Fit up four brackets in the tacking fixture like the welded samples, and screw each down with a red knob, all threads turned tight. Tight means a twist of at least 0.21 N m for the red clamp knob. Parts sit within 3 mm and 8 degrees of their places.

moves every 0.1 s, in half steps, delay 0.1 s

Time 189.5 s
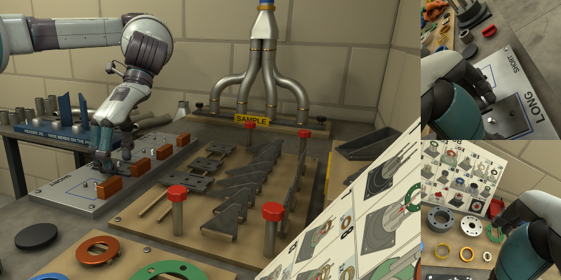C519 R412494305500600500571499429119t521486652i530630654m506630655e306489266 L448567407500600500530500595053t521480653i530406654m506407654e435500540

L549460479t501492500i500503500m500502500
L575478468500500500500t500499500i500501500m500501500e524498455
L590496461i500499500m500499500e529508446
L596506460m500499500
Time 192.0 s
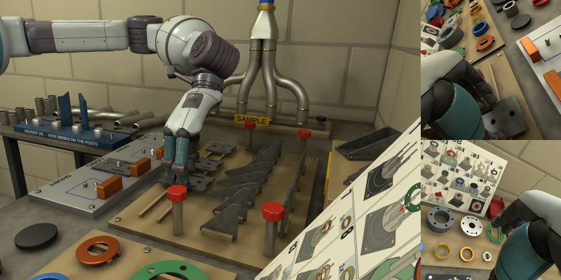C519 R412494305501600500571499429119t521486652i530630654m506630655e306489266 L487567390501600498530501595044t521475653i530412655m506409655e447503514

Lt500496500i500505500m500498500
Lt500496500i500505500
Lt500496500i500505500
Lt500496500i500501500
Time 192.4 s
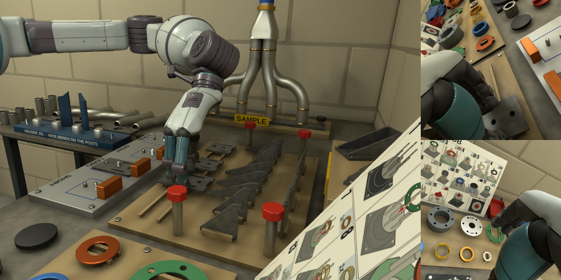C519 R412494305501600500571499429119t521486652i530630654m506630655e306489266 L487566390500600498530501595041t521473653i530415655m506407654e447503514

Lt500496500
Lt500498500i500503500m500501500
Lt501494499i500506499m500502500
Lt501490498i500509498m500504499
Lt501489497i500509497
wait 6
L500504502
L500500502
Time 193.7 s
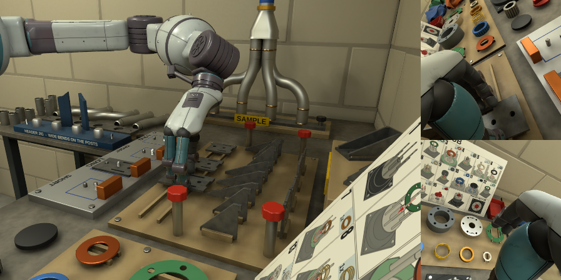C519 R412494305501600500571499429119t521486652i530630654m506630655e306489266 L487566390500600498530502595039t521471653i530416655m506409654e447503514

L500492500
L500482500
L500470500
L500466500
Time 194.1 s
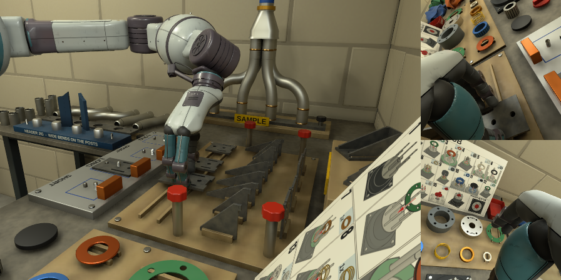C519 R413494305500600500571499429119t521486652i530630654m506630655e306490266 L487565390500600498530501595039t521471653i531416655m506409654e447502514

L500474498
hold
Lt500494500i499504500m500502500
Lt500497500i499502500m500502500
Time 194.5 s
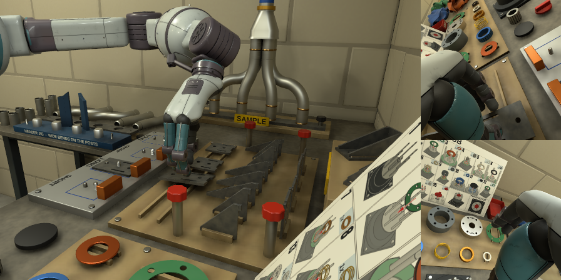C519 R412494305501600500571499429119t521486652i530630654m506630655e306489266 L487560390501600498531502595024t522462651i530424652m506411654e446500514

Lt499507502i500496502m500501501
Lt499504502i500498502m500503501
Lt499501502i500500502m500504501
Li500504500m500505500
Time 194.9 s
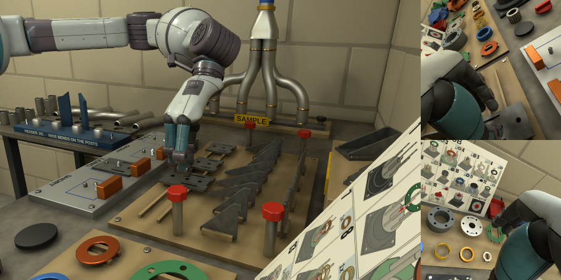C519 R412494305500600500571499429119t521486652i530630654m506630655e306489266 L487561390500600498530501595026t521464652i530422654m506413654e447500514

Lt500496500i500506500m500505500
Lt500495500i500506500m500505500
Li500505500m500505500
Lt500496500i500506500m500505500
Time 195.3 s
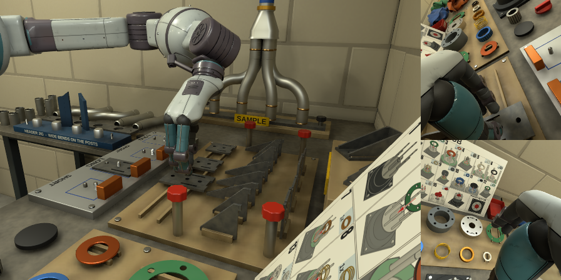C519 R412494305500600500571499429119t521486652i530630654m506630655e306489266 L487561390500600498530501595016t521460653i529428655m506419655e446500514

Lt500496500i500506500m500505500
Lt500503500i500493500m500502500
Lt500507500i500484501m500496500
Lt500511500i500487499m500492500
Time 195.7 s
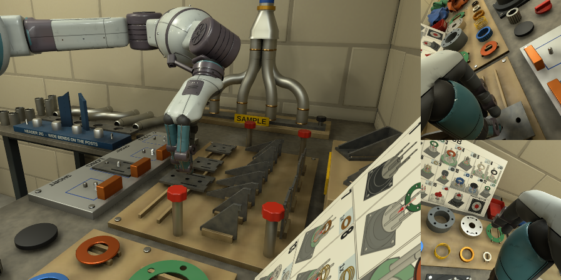C519 R412494305500600500571499429119t521486652i530630654m506630655e306489266 L487561390500600498530501595007t521456653i529433655m506425655e446500514

Lt500511500i500488499m500490500
Lt500511500i500489499m500489500
Lt500511500i500488500m500490500
Lm500493500
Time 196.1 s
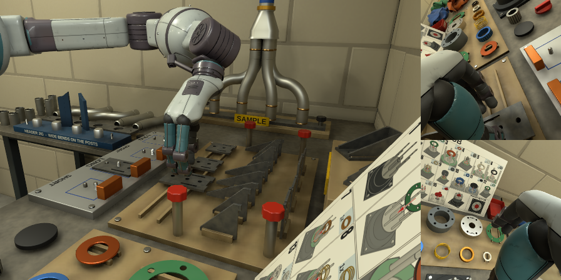C519 R412494305500600500571499429119t521486652i530630654m506630655e306489266 L487561390500600498530501595035t521470653i530415654m506414655e446500514

hold
hold
hold
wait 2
L501516504
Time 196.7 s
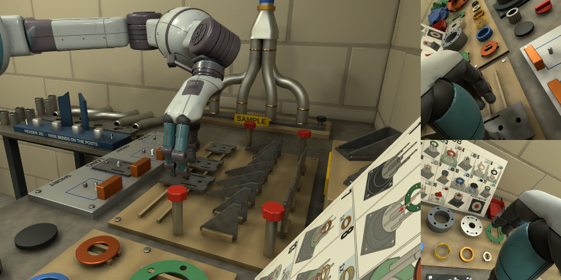C519 R412494305500600500571499429119t521486652i530630654m506630655e306489266 L487561390500600498530501595050t521477653i530407654m506407655e446500514

L501530506
L501528506
hold
hold
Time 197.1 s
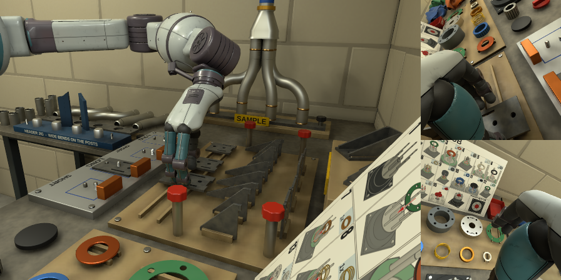C519 R413494305500600500571499429119t521486652i530630654m506630655e306490266 L487565391500600498530502595050t521477653i530407654m506407655e446502515

hold
hold
L500510500
L500518498500502502500
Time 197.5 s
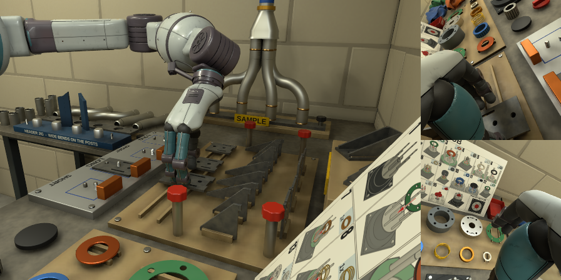C519 R412494305500600500571499429119t521486652i530630654m506630655e306489266 L487565391500600498530501595050t521477653i530407654m506407655e446502515

L500516500
hold
hold
hold
Lt500495500i500503500m500504500
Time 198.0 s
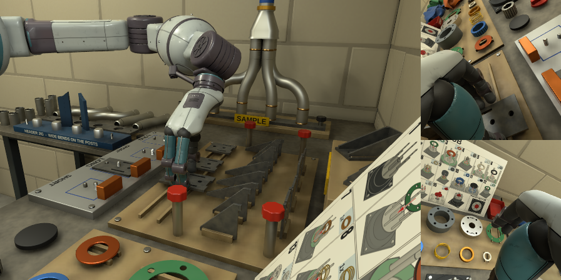C519 R412494305501600500571499429119t521486652i530630654m506630655e306489266 L487567391500600499531501595050t521477653i530407654m506407655e447503514

Lt500494500i500505500m500505500
Lt500494500m500501500
Lt500494500i500505500
Lt500495500i500505500
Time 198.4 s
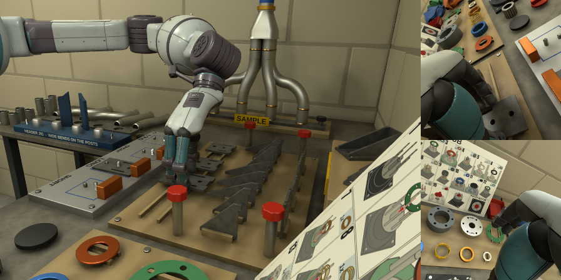C519 R412494305501600500571499429119t521486652i530630654m506630655e306489266 L487567391500600499531501595044t521474653i530412654m506408655e447503514

Lt500495500i500505500
Lt500495500i500505500
Lt500494500i501500500m500499500
Lt501494500i500499500
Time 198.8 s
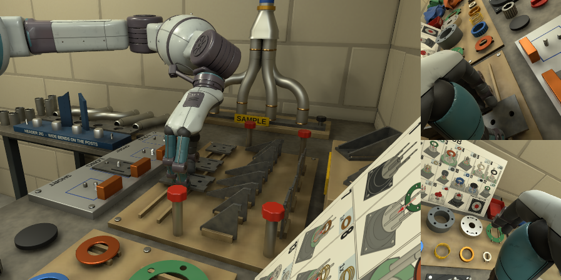C519 R412494305501600500571499429119t521486652i530630654m506630655e306489266 L487566391500600499531501595039t521471654i530415655m506408655e447503514

Lt501495499i500504499m500502499
Lt501491498i500507499m500504499
Lt501488497i500510498m500505499
hold
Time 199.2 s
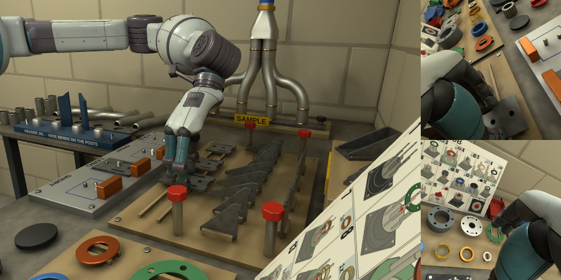C519 R412494305501600500571499429119t521486652i530630654m506630655e306489266 L487566391500600499531501595038t521470654i530415655m506409654e447503514

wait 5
L500504500
L500502500
L500494500
L502484500
L502470500
L500466500
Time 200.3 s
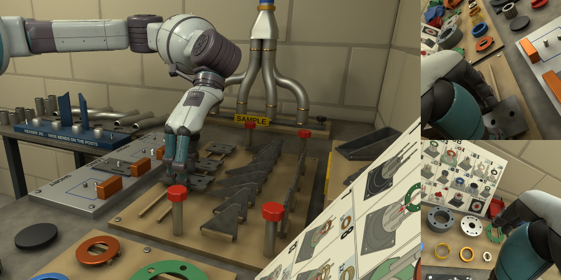C519 R413494305500600500571499429119t521486652i530630654m506630655e306490266 L487565391499600499531501595038t521470654i530415655m506409655e447502514

L500474500
L500488500
hold
L500500500
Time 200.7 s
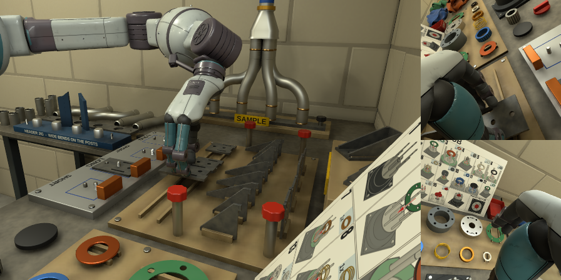C519 R412494305501600500571499429119t521486652i530630654m506630655e306489266 L487561391500600498531502595038t521470654i530415655m506409655e446500514

L498498502
L494486513
L491476528
L481478552e482498554
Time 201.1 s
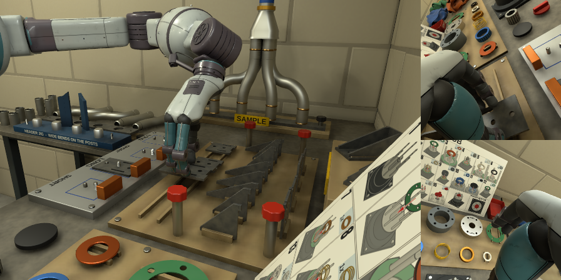C519 R413494305500600500571499429119t521486652i530630654m506630655e306489266 L487560392499600499531502595038t521470654i530415655m506409655e446500515

L475488572e476504568
L471496585e468508581
L471496585e467502575
L469502585502500502500
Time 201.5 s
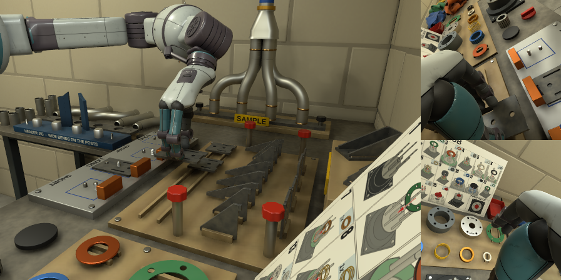C519 R413493305501600500571499429119t521486652i530630654m506630655e306489266 L482557405500600498531502595038t521470654i530415655m506409655e441499528

L471494583
L469498585
L471496585
L471496585
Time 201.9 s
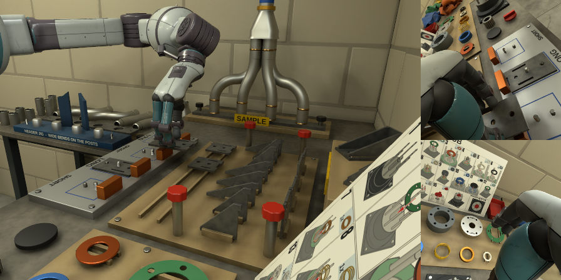C519 R412494305500600500571499429119t521486652i530630654m506630655e306489266 L476557422500600499531501595038t521470654i530415655m506409655e433500544

L471496583
L471496583e449512564
L473498582e447514563
L472502580502500502500e449512556
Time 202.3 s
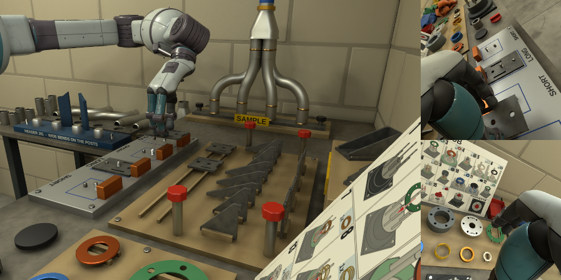C519 R412494305501600500571499429119t521486652i530630654m506630655e306489266 L470557439500600499531501595038t521470654i530415655m506409655e422501558

L475506574e450512550
L488520545e473510527
L501528516
L506524499
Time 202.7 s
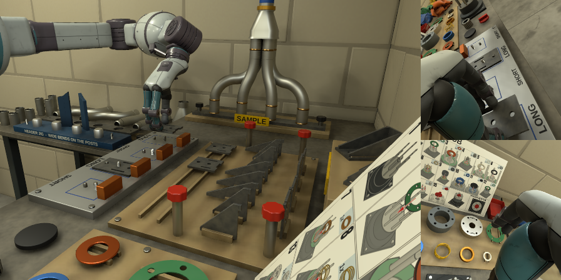C519 R412494305501600500571499430119t521486652i530630654m506630655e306489266 L465558454500600499531501595038t521470654i530415655m506409655e413504568

hold
hold
hold
hold
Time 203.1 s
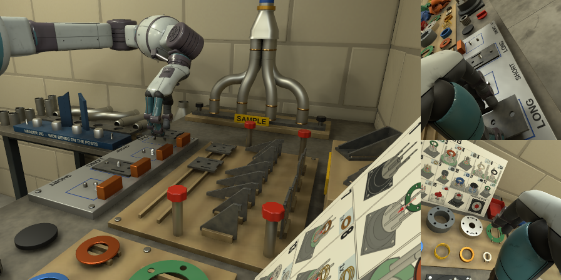C519 R413494305500600500571500429119t521486652i530630654m506630655e306489266 L466562453499600500531500595038t521470654i530415655m506409655e413504568

hold
L504504497
L508508497
L506514499
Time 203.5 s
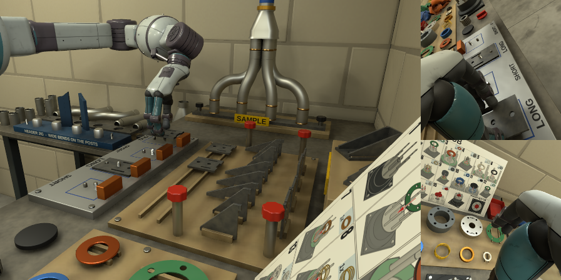C519 R412494305500600500571499429119t521486652i530630654m506630655e306489266 L466562453499600500531500595038t521470654i530415655m506409655e413504568

L502516500
L500520500e502494500
L500520500e502492498
L500512500
